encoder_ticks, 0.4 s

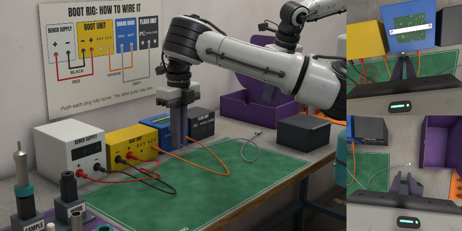R joints 124 25 -111 106 -75 73 -105, 466 -80 138, 25 0 -97, 0 -100 0, 22. L joints 110 35 -119 82 109 -76 47, 537 227 42, 0 0 -100, 10 -99 0, 11. Torso joints 283. Base. Camera -362 991 485, 74 -61 -29, -64 -77 -1
3463,2333,780,3254,1189,2880,858,22,3296,2441,695,2976,3289,1183,2577,11,283,0,0,2048

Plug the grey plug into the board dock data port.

3462,2332,780,3252,1190,2880,857,22,3282,2422,703,2928,3294,1175,2551,0,283,0,0,2048
